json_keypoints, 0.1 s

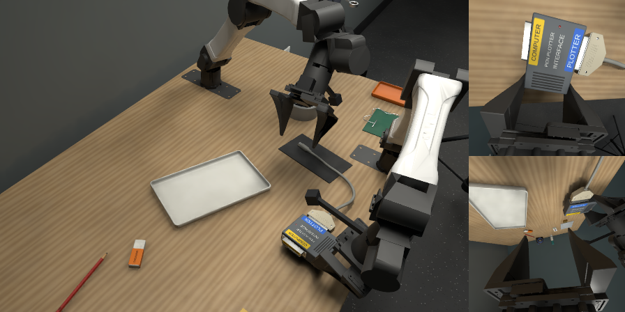R 292 138 158, 66 7 -74, -4 100 6, 75. L 431 304 40, -4 -29 -96, -99 14 0, 70. Camera 946 428 724, -61 -43 -67, -60 80 4
{"right": {"points": [212.6, 129.0, 247.8, 294.3, 90.4, 155.7, 290.1, 185.1, 161.2]}, "left": {"points": [435.9, 338.5, 154.8, 386.7, 310.1, 40.0, 475.5, 297.7, 40.0]}}

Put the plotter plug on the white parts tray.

{"right": {"points": [212.9, 131.7, 248.4, 295.2, 92.6, 157.0, 291.0, 187.4, 162.1]}, "left": {"points": [433.6, 325.4, 189.0, 391.6, 297.8, 73.0, 470.8, 289.9, 73.5]}}
